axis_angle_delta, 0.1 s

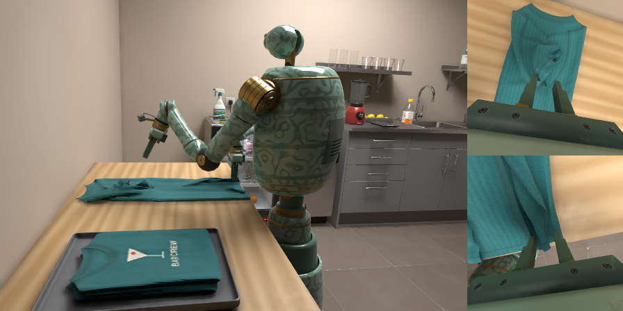R 320 -49 32, 0 0 -100, 69 -72 0, 33. L 546 290 163, 30 30 -90, 70 -71 0, 30. Base. Camera -522 1274 523, 53 -82 -24, -83 -55 5

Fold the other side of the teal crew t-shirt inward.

right position: -0.2 0.0 -0.7; rotation: -0.10 -0.86 0.49 0.1
left position: 0.0 0.0 0.0
base: 0.0 0.0 0.0
